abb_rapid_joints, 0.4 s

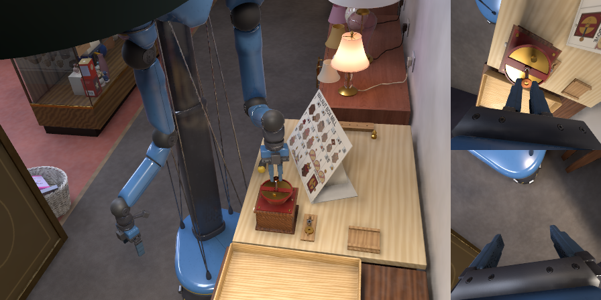R joints 78 -10 71 0 -62 0, 132 -449 702, 0 0 -100, 98 22 0, 94. L joints -23 6 114 2 -110 -7, 450 54 1021, 14 -9 -99, 51 86 -1, 19. Torso joints 807. Base. Camera 1445 -656 2111, -70 37 -61, 53 84 -10
T_ROB_R: MoveAbsJ [77.5,-9.6,71.3,0.0,-61.5,-0.3], vmax, fine, tool0;
T_ROB_R: g_MoveTo 94.0;
T_ROB_L: MoveAbsJ [-22.7,5.7,114.3,1.9,-110.5,-7.3], vmax, fine, tool0;
T_ROB_L: g_MoveTo 19.2;
Set_torso [807.0];
Set_base [0.0,0.0,0.0];

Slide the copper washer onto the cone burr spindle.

T_ROB_R: MoveAbsJ [77.5,-9.6,71.3,0.0,-61.5,-0.2], vmax, fine, tool0;
T_ROB_L: MoveAbsJ [-22.7,5.0,113.0,1.8,-108.5,-7.3], vmax, fine, tool0;
T_ROB_L: g_MoveTo 0.0;
Set_base [0.1,0.0,0.0];
